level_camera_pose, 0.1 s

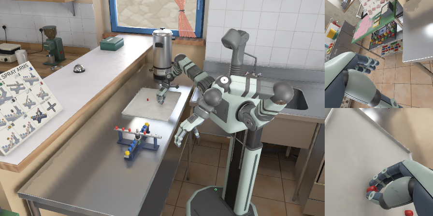R -4 979 1848, 0 100 -1, -74 0 -67, 7, tips 13 29 104, 20 49 105, 5 49 105, -8 34 53. L 101 650 906, 0 100 0, 90 0 43, 81, tips 13 10 103, 18 -89 104, 3 -89 105, -11 -90 102. Base. Camera 1005, 0 49 87, 100 0 0
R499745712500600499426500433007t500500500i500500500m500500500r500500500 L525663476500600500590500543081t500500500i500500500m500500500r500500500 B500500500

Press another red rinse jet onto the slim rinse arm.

R499738708501600500427501432000t501510497i499494498m500496498r500500498
